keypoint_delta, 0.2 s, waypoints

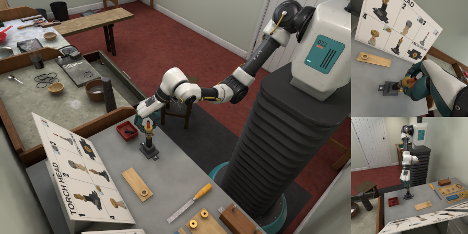R -65 671 600, 1 100 -1, -96 1 -29, 25, tips 15 27 124, 24 67 125, 6 66 125, -10 43 56, -22 42 51. Base. Camera 828, 4 71 70, 100 -6 0

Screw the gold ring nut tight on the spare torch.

R501500497485501485513501519t506536485i496479493m499481492r500500500l501500500 B500500500
